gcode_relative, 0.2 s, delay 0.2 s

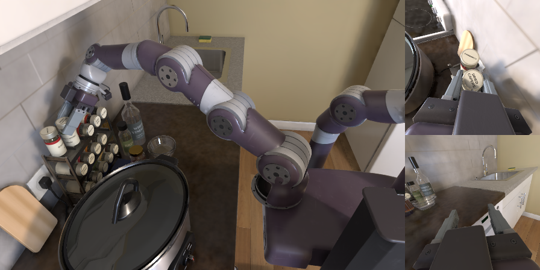R 404 214 78, 67 74 -5, 75 -67 0, 70. L 137 798 293, -57 44 -69, 59 81 3, 44. Camera -381 305 738, 76 13 -64, 15 -99 -3

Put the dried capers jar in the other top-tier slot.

T2 G91 G1 X0.0 Y0.0 Z0.0 A0.0 B0.0 C0.0 S34.0
